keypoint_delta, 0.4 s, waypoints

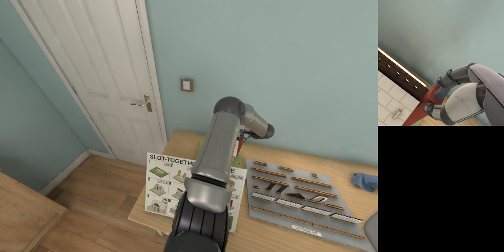R 317 544 529, -23 97 10, 30 -2 95, 21, tips 13 23 104, 20 56 105, 5 56 105, -8 36 47. Base. Head -75 40. Camera 712, 0 64 76, 100 0 0

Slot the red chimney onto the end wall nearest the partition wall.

R502506501503500513494501485t500516495i499492498m500493498r500500500 B500500500 E501500
